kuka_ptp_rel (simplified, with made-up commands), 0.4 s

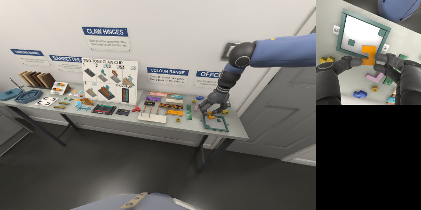R joints 119 47 -119 125 -72 12 61, 623 -245 41, 0 2 -100, -26 97 2, 28, tips 0 -26 159, 15 24 160, -15 24 160. Torso joints 570. Base. Camera 137 7 540, 71 11 -69, 15 -99 0

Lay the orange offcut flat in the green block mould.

PTP_REL {A1 -1.14, A2 0.24, A3 0.84, A4 1.70, A5 -0.08, A6 -1.14, A7 15.32}
GRIP(13.0)
SET_torso({t1 1.4})
